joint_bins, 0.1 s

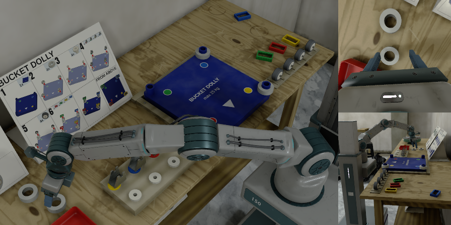R joints 28 60 -30 52 24 58 10, 612 -493 47, 13 -24 -96, -87 -49 0, 76. Torso joints 453. Base. Camera 955 283 1200, -51 -47 -72, -69 73 1

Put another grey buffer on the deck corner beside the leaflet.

126 128 128 134 127 121 127 177 128 128 128 128
